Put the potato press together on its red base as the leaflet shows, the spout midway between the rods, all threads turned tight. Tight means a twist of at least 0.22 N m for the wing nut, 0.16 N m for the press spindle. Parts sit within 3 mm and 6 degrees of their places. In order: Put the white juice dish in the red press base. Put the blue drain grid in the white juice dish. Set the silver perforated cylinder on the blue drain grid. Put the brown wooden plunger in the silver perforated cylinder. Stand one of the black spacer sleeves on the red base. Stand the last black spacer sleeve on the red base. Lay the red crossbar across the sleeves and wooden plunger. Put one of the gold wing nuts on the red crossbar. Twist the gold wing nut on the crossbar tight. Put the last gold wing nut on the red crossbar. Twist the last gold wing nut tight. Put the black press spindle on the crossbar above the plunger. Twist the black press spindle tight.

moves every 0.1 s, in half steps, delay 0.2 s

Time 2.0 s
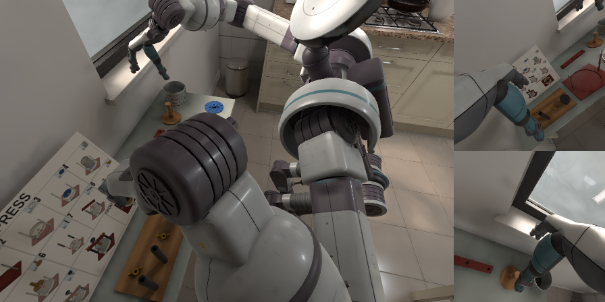C551 R426614436501600500407501537119t521486652i530630654m506630655e513586521 L465600291500600501593500462119t521514652i530370654m506370654e551621224

hold
B497498504
B491492513
B481485525
B472477538
B465471547
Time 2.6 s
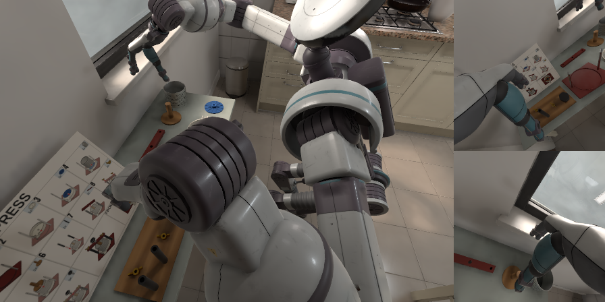C551 R427615431501600499406501533119t521486652i530630654m506630655e513586519 L472600288500600501594500466119t521514652i530370654m506370654e561621224

B461466554
B459464557
B460464557
B462466554
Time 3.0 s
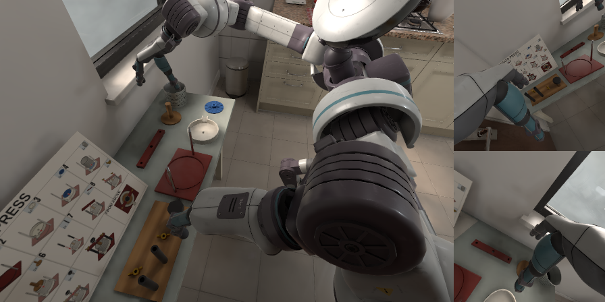C551 R442614411501600500402501519119t521486652i530630654m506630655e513586511 L509600276500600501598500480119t521514652i530370654m506370654e605621227

B466471548
B472477539
B481484527
B490491514
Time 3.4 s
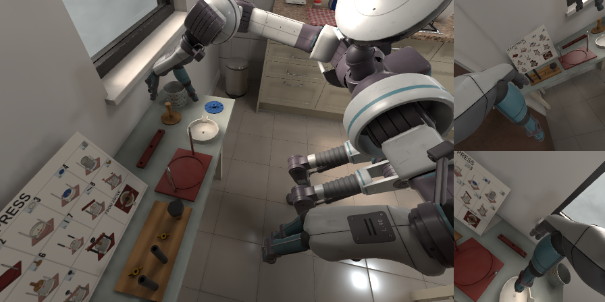C551 R459614395501600500400501504119t521486652i530630654m506630655e513586503 L543599271499600500600501495119t521514652i530370654m506370654e645621235

hold
hold
hold
hold
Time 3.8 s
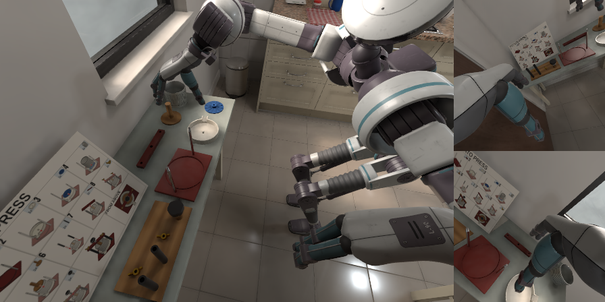C551 R460615393501600500400501502119t521486652i530630654m506630655e514586502 L548600271499600500600501497119t521514652i530370654m506370654e652621237

hold
hold
hold
hold
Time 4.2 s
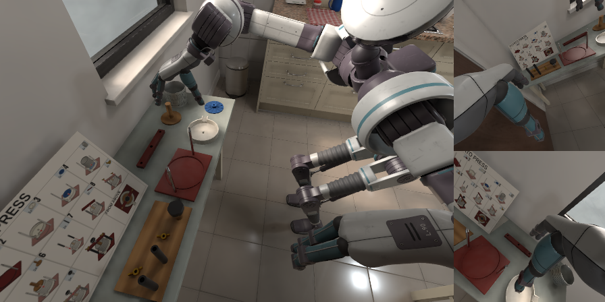C551 R461614393501600500400501502119t521486652i530630654m506630655e514586502 L549600270499600500600501497119t521514652i530370654m506370654e652621237

hold
hold
R503502503500494500500t500502501i500498501m500498500 Lt500498501i500502501m500502500
R503506506500488497500t500505501i500495501m500494500 Lt500495501i500505501m500506500
R503508508500484497500t500508501i500492501m500491500 Lt500492501i500508501m500509500
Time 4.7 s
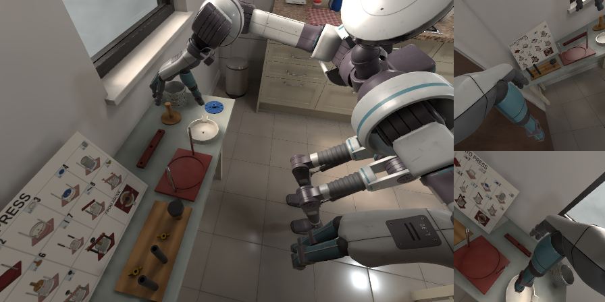C551 R461614393501600500400501502119t521486652i530630654m506630655e514586502 L548600270500600500600500497119t521514652i530370654m506370654e652621237

R503506508500484497500t500510501i500490500m500490500 Lt500490501i500510500m500510500
R504506510500482497500t500511500i500490500m500489500 Lt500489500i500510500m500511500
R506508508500480497500t500511500i500490500m500489500 Lt500489500i500510500m500511500
R506510511500478494500t500511500i500490500m500489500 Lt500489500i500510500m500511500
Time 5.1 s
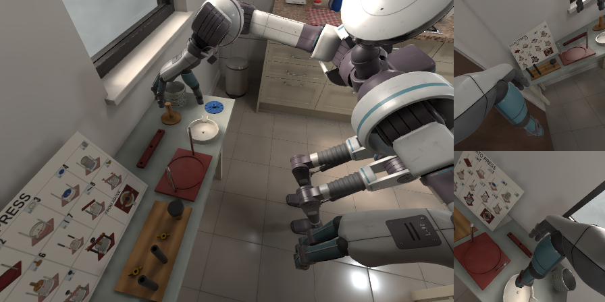C551 R461616394503600500401503490103t522496653i530619655m506620654e515588506 L548600271500600501600500497103t522504653i530381655m506380654e652621237

R506512511500476494500t500511500i500489500m500489500 Lt500489500i500511500m500511500
R506512514500474494500t500511500i500489500m500489500 Lt500489500i500511500m500511500
R507512513501474496500t500510500i500489500m500489500 Lt500490500i500511500m500511500
R507510513501474496500t500510500i500489500m500489500e511508523 Lt500490500i500511500m500511500
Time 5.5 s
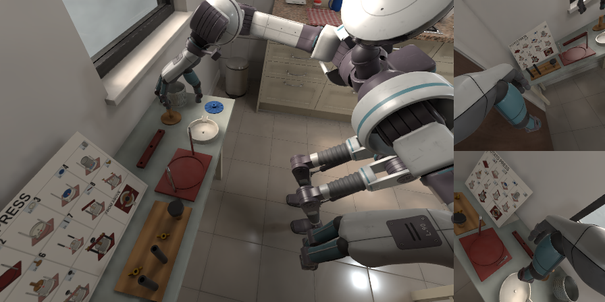C551 R463618396506600501404506473076t522510653i530606655m506606654e517592511 L548600270500600501600500497076t522490653i530394655m506394654e652621237

R507512513501474496500t500509500i500489500m500489500 Lt500491500i500511500m500511500
R507514513501474496500t500509500i500489500m500488500 Lt500491500i500511500m500512500
R507516513503474494500t500509500i500489500m500488500 Lt500491500i500511500m500512500
R506514514503474494500t500509500i500489500m500489500 Lt500491500i500506500m500505500
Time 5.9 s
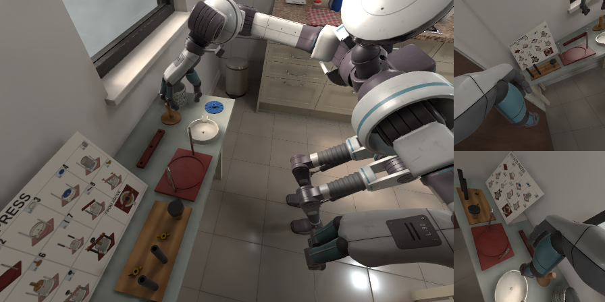C551 R465620399508600504411509455051t522521653i530592655m506592655e519594515 L548600270500600501600500497050t522479653i530408655m506408654e652621237

R506514511501474496500t500510500i500494500m500495500 Lt500492500i500505500m500504500
R507516510501474496500t500510500i500495500m500495500 Lt500495499i500506499m500503499
R506516508503474494500t500506498i500494498m500497499 Lt500501500i500502500m500502500
R504516507504474496500t500499500i500498500m500499500 Lt500499500
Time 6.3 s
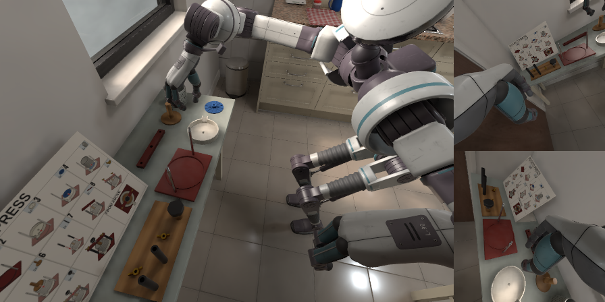C551 R466623402510599507422512439028t522532653i530581655m506581655e521598518 L548600270500600501600500497032t522469653i530417655m506416655e652621237

R504518507504474496500t500501500m500499500 Lt500493499i500503499m500502500
R503518506503474497500t500505499i500498499m500498499e500506500 Lt500499500i500499500m499500500
R503516506503474497500t501517496i500490497m500494498 Lt500499500m500499500
R503516503504474496500t500501500i500501500m500500501 Lm500499500
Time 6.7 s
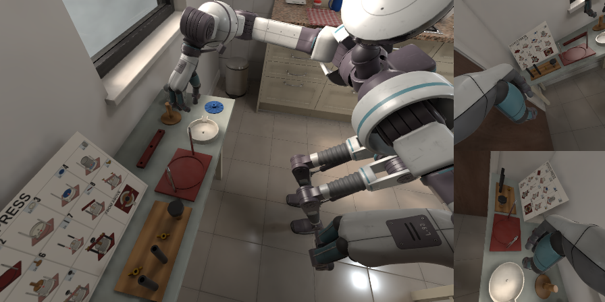C551 R467627404511599512435516426023t522536653i530578655m506579654e521600518 L548600270500600501600500497025t522465653i530420654m506419654e652621237

R503518503504474496500t500502500i500499500m500500501 Lt500501500
R501516501503476497500t499492502i500506502m500503501
R501516501503480497500
R501528499503486497500
